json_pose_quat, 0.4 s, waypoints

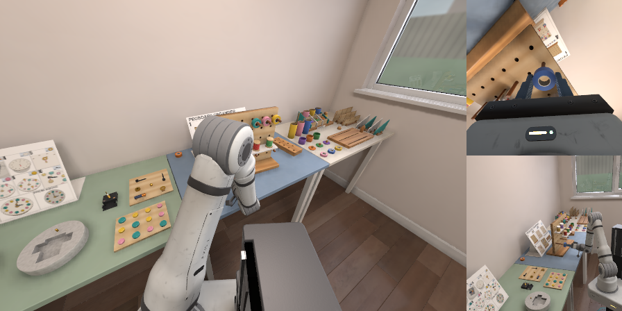R -81 -529 126, 34 -94 3, 80 31 51, 44. Base. Head -93 35. Camera -80 62 616, -4 -82 -57, -100 5 0
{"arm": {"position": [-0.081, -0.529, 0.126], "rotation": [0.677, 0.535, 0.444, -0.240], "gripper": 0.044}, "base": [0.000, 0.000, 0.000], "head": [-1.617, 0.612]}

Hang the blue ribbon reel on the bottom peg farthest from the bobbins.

{"arm": {"position": [-0.080, -0.532, 0.126], "rotation": [0.677, 0.535, 0.445, -0.240], "gripper": 0.034}, "head": [-1.607, 0.611]}
